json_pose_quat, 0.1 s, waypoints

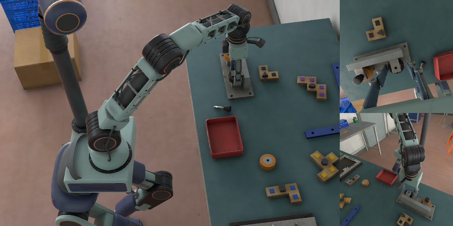R 468 316 902, 0 0 -100, 13 -99 0, 61. Base. Camera 393 -1028 2455, -8 60 -80, 100 4 -7
{"arm": {"position": [0.468, 0.316, 0.902], "rotation": [0.001, 0.998, 0.065, -0.002], "gripper": 0.061}, "base": [0.000, 0.000, 0.000]}

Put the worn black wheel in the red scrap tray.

{"arm": {"position": [0.468, 0.317, 0.896], "rotation": [-0.001, 0.998, 0.063, -0.006]}, "base": [-0.001, 0.000, 0.000]}
